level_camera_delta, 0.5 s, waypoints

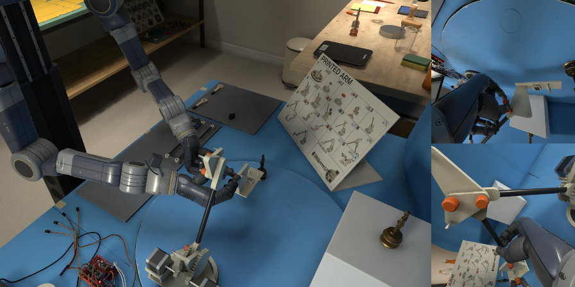R 36 609 591, 83 -2 56, 53 35 -77, 5, tips 15 35 124, 21 56 125, 4 55 126, -12 50 122, -28 52 109. L 14 680 677, 85 5 -52, 33 -83 45, 3, tips 15 -34 124, 16 -59 126, 6 -45 63, -10 -43 56, -22 -42 51. Base. Camera 816, 0 65 76, 100 1 0

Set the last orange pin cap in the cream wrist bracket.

R499500500500500500495t502516494i499491496m500495498r500500500l500500500 L515500491498501497497t502487496i502512496m500500500r500500500l500500500
